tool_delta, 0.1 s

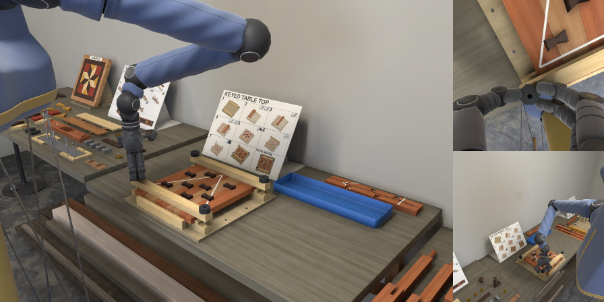R -329 637 1367, 1 100 0, 27 0 -96, 24, tips 0 -23 158, 15 22 160, -15 24 160. Base. Camera 724, -1 37 93, 100 2 0

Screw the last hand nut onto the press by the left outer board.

R500501500501500544486t500517491i500486493m500485493
